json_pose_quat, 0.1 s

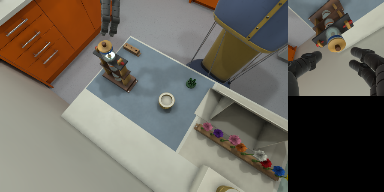R 728 -323 387, 48 4 -88, 37 90 24, 59, tips 0 -41 177, 15 40 178, -15 41 178. Base. Camera 885 102 782, -18 -27 -94, -76 65 -4
{"arm": {"position": [0.728, -0.323, 0.387], "rotation": [0.236, 0.212, 0.946, 0.072], "gripper": 0.059, "thumb": [0.000, -0.041, 0.177], "index": [0.015, 0.040, 0.178], "middle": [-0.015, 0.041, 0.178]}, "base": [0.000, 0.000, 0.000]}

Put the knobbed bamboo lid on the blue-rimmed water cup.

{"arm": {"position": [0.697, -0.326, 0.416], "rotation": [0.233, 0.212, 0.946, 0.069], "gripper": 0.060, "thumb": [0.000, -0.042, 0.177], "index": [0.015, 0.041, 0.178]}}
